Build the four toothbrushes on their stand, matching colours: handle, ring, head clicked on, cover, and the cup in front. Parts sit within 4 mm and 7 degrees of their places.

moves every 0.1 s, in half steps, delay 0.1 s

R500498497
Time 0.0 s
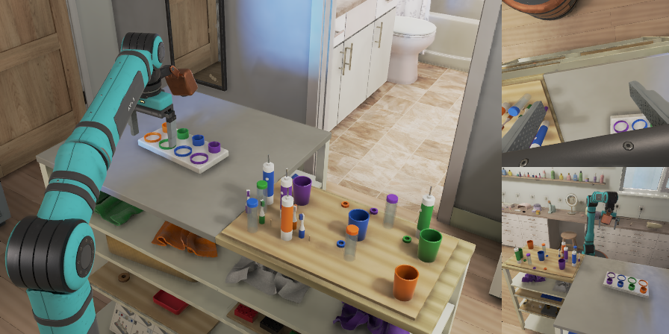C533 R436681551500600500414500550110

B504502500
B513506500
B526512500
B538518500
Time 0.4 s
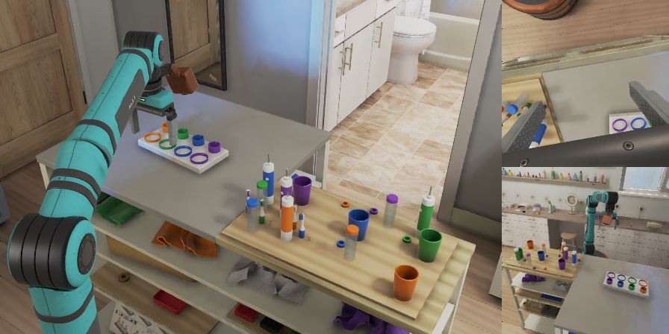C533 R436680554500600500413500550110

B548523500
B554526500
B556527500
B554526500
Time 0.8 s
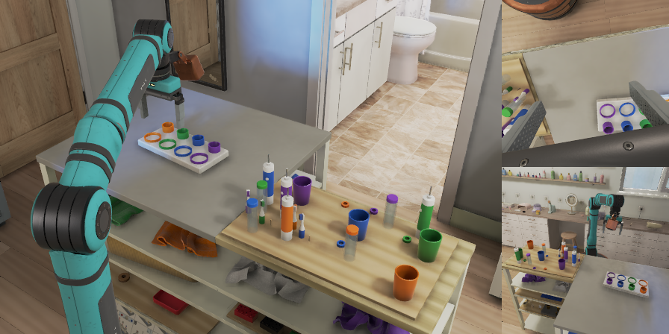C533 R438681578500600500413500550110

B549524500
B541520500
B531515500
B518508500
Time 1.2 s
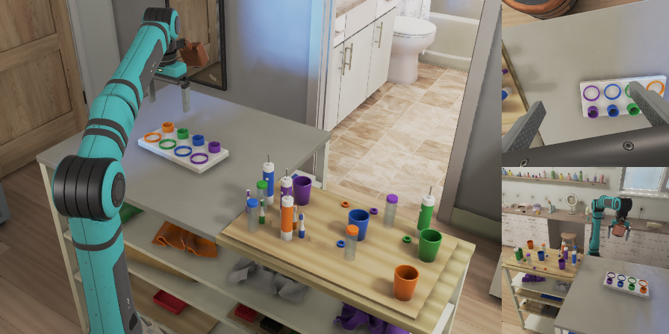C533 R440681600500600500413500550110

hold
hold
hold
hold
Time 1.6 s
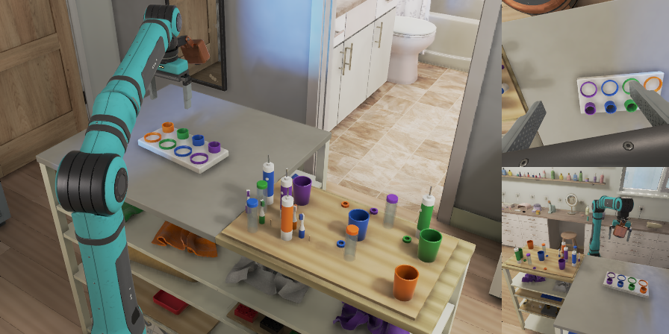C533 R440680602500600500413500550110

hold
hold
hold
R500514497500500500460
R505528496500500500460
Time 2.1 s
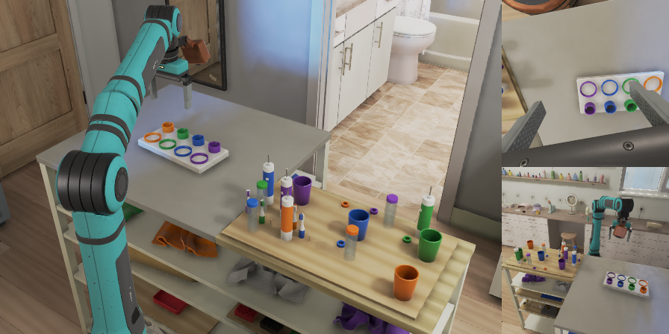C533 R440681602500600500413500550110

R521524484500500500460
R545508469
R577502449
R604504433
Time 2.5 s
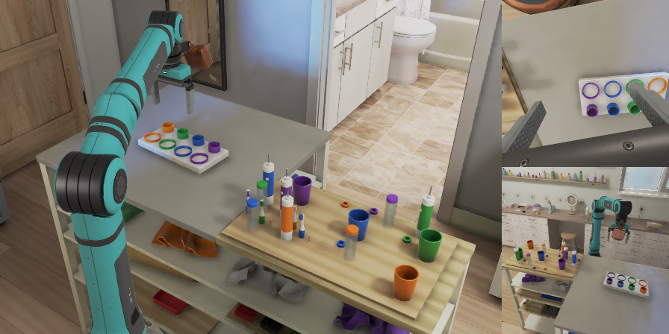C533 R444684600500600500413500550110

R621512423500500500460
R627518418500500500467
R630522418
R630524415
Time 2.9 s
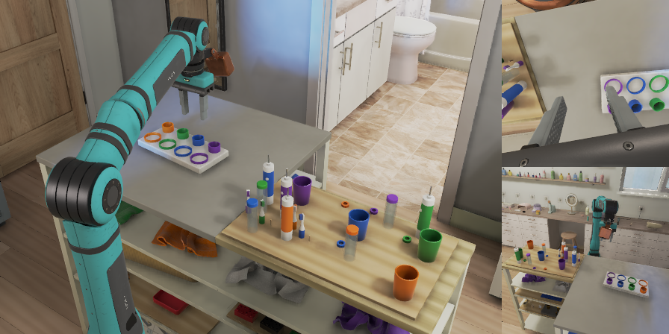C533 R460686590499600500413499550047

R630526415500500497500
R629528417
R629530417
R629530417
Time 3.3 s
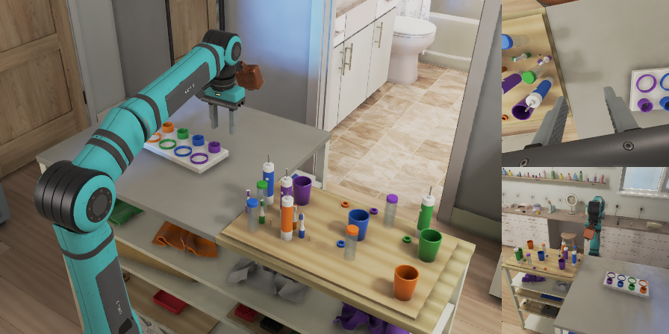C533 R481690577499600500413499550047

R630530418
R630532418
R626534419
R619534423
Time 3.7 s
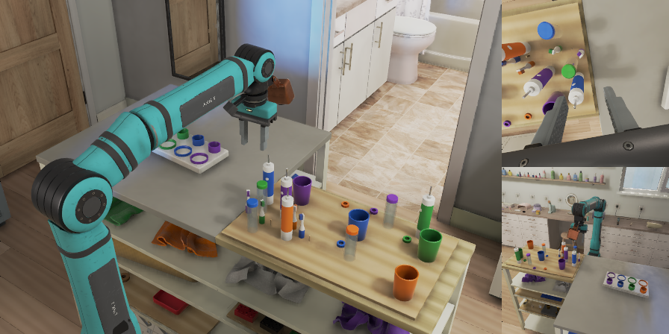C533 R502695565499600500414499550047

R596532437
R571528454
R542518472
hold
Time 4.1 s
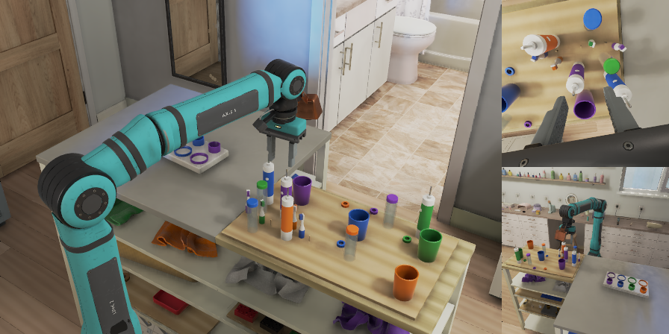C533 R518701554499600500414499550047

hold
hold
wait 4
R496496498
hold
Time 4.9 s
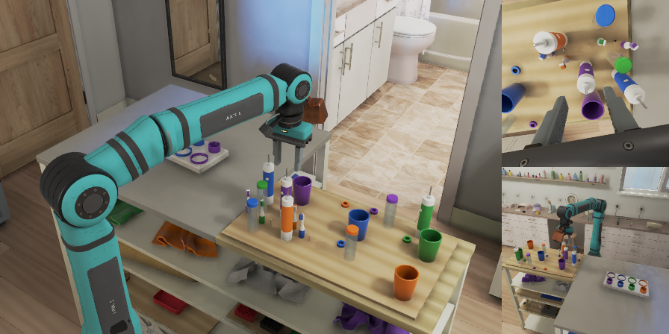C533 R521702552500600500413500550047

hold
R496528498
R494558500
R494586500
R497592500
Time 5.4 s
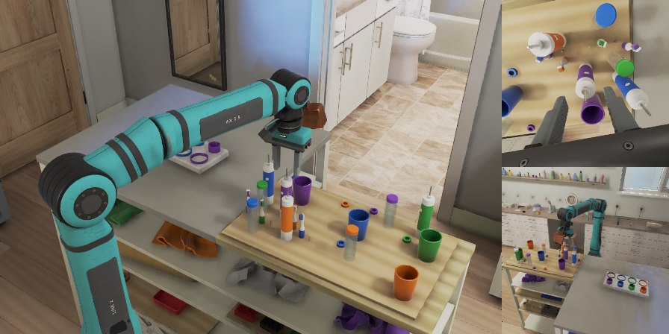C533 R520709552500600500413500550047

R497574500
R499548498
hold
hold
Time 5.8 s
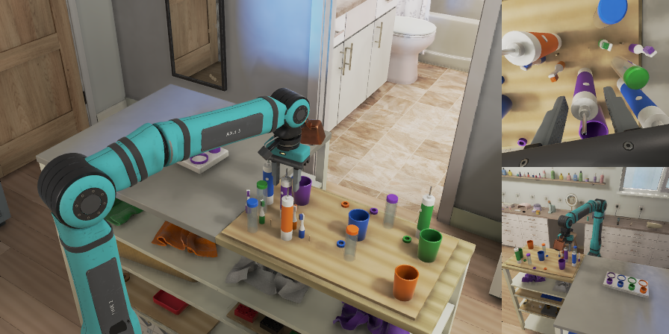C533 R520719552500600500413500550047

hold
R497498500500500500476
hold
hold
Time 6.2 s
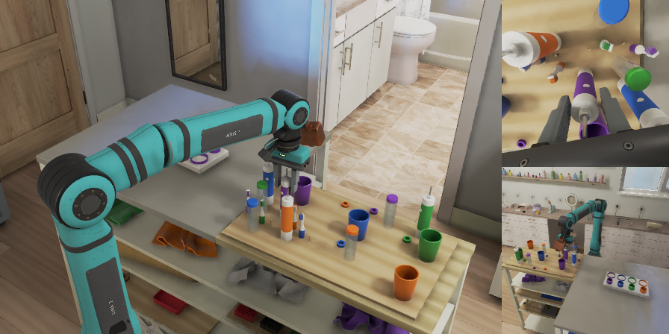C533 R520720552500600500413500550029

R499498498
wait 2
R499482498
R498462501
R502426511
R508398527500498500500
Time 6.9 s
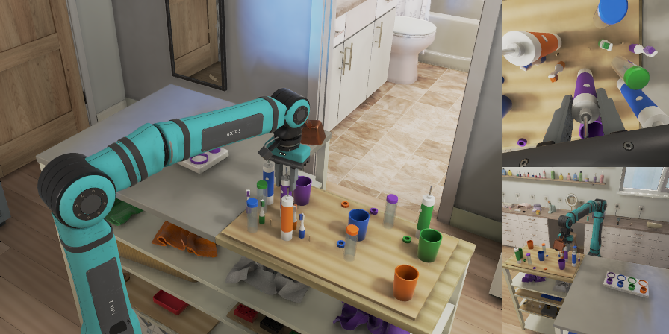C533 R520717553500600500413500550029

R516390558500496500500
R523402587500494500500
R521430615500494500500
R515458633501492502500
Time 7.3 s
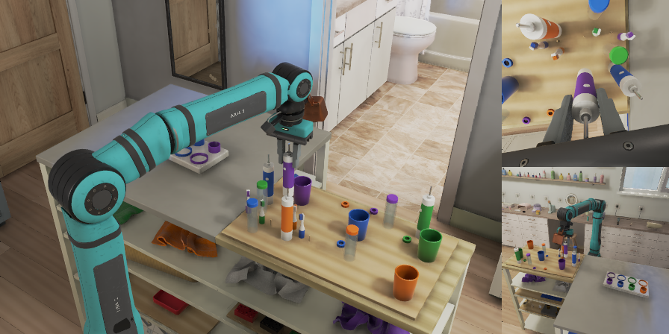C533 R523702560500600500413500549029

R500482643501492502500
R483498645501492502500
R461506641502492499500
R443510635502492499500
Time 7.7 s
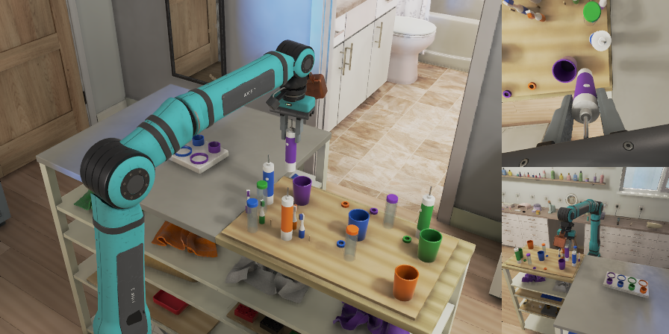C533 R523698585499600500410500544029

R421512625502492499500
R404512615501492502500
R392514605501490502500
R383512594501490502500
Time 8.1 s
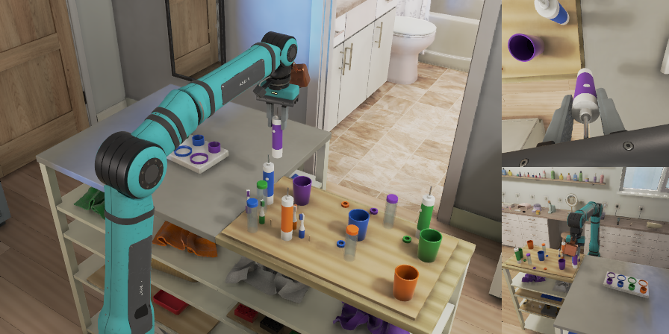C533 R514700603500600500409500541029

R377512587500492500500
R373514582500492500500
R370516579501492502500
R369516575501492502500
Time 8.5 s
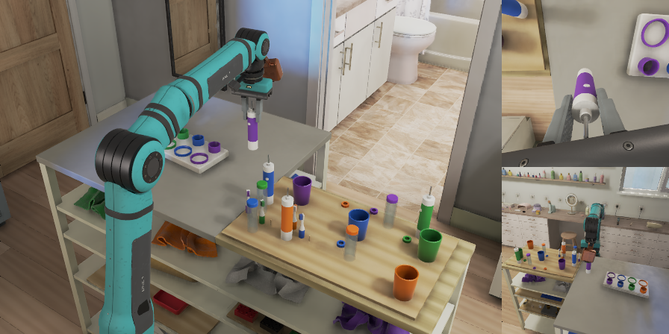C533 R495702618500600499407500536029

R372516572501492502500
R379516568501492502500
R404518557
R431518542501496502500
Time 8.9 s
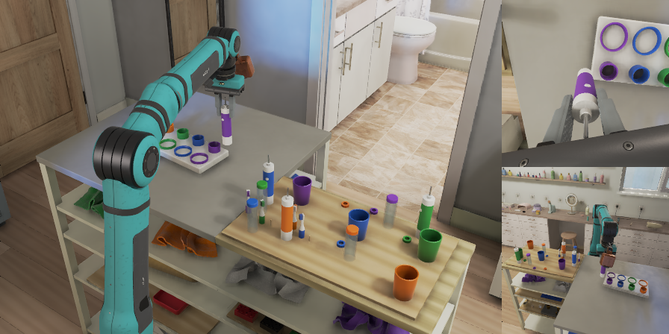C533 R475705630500600500405500532029

R460512524
R481504509
hold
hold
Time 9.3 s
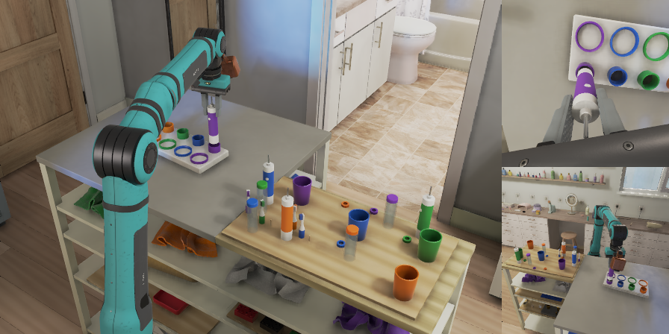C533 R466708636500600500405500530029

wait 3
R502496496
hold
R502496496
hold
hold
R503504497500492500500
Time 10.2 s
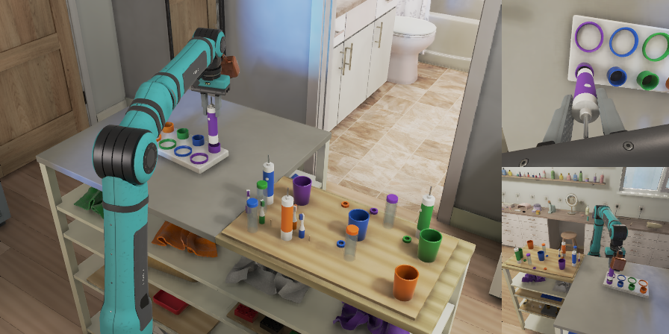C533 R466708636499600500405499530029

R505510496500486500500
R505520496
R502524496500492500500
R502528496
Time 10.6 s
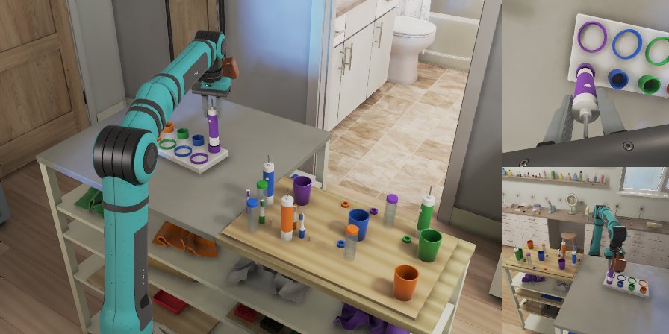C533 R466710636499600500403499525029

R500528497
R500522497
R500514497
hold
